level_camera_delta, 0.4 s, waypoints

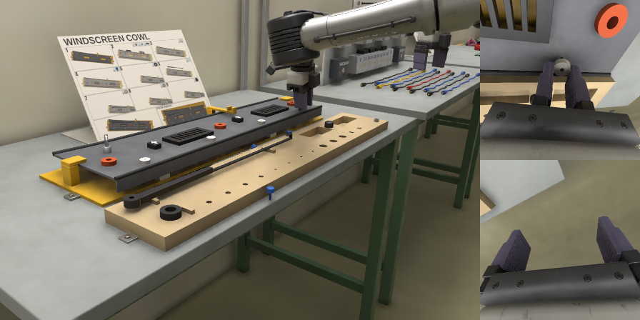R 592 191 1416, 0 100 0, 80 0 60, 94. L 193 293 1308, 10 98 15, 61 -18 77, 20. Base. Camera 344, 1 34 94, 100 -2 0

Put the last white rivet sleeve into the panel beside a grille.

R500500500 L503504504484500512480 B500500500
